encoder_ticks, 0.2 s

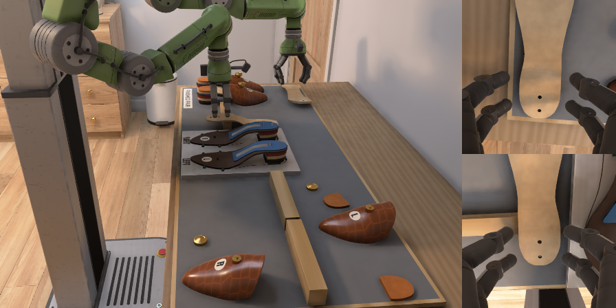R joints -42 -28 74 64 124 140 -101, 361 49 73, 3 0 -100, -2 -100 0, 56, tips 18 -36 147, 18 36 147, -18 36 147, -18 -36 146. L joints 19 46 27 13 44 -107 18, 647 351 52, 1 -17 -99, -100 -6 0, 67, tips 19 42 146, 18 -41 147, -18 -41 146, -18 41 146. Torso joints 704. Base. Camera 281 -1136 565, 8 87 -48, 100 -9 1
1565,1729,2893,2781,3460,3646,898,56,18,-36,147,18,36,147,-18,36,147,-18,-36,146,2265,2571,2358,2195,2543,826,2255,67,19,42,146,18,-41,147,-18,-41,146,-18,41,146,704,0,0,2048

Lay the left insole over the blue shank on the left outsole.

1567,1738,2863,2788,3478,3621,915,56,18,-36,147,18,36,147,-18,36,147,-18,-36,146,2265,2571,2357,2195,2543,826,2255,67,19,41,147,18,-41,147,-18,-41,146,-18,41,146,704,0,0,2048
